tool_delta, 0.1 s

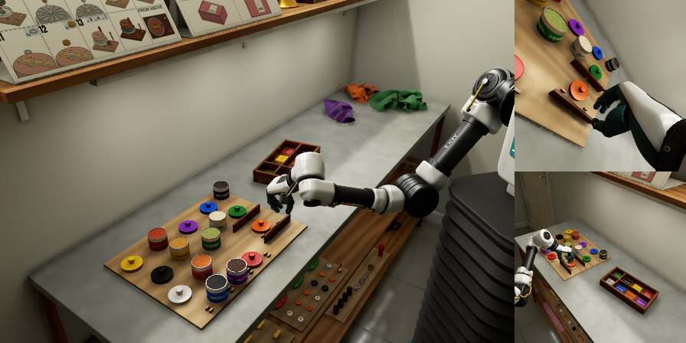R 67 713 1023, 17 96 23, -81 0 59, 16, tips 15 31 124, 24 62 126, 6 62 125, -10 40 66, -21 39 60. Base. Camera 792, -1 50 87, 100 1 0

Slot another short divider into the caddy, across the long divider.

R510500535500500500499t500500500i500500500m500500500r500500500l500500500 B500500500
